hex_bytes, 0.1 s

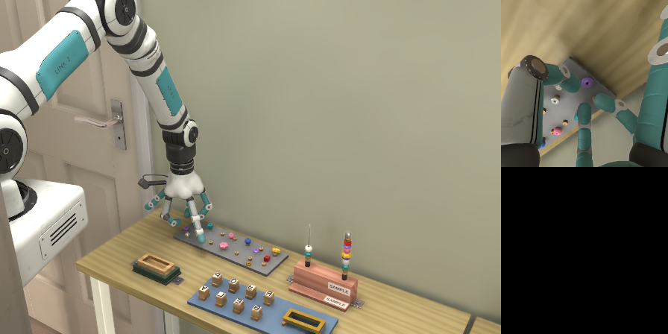R -169 795 1291, 0 100 0, 72 0 70, 26, tips 0 -21 133, 111 -36 131, 12 16 133, -12 17 133, -110 -35 132. Base. Camera 832, 0 44 90, 100 0 0

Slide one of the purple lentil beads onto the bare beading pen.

800800800800800800D71800800800800800800800800800800800800800800800800800800
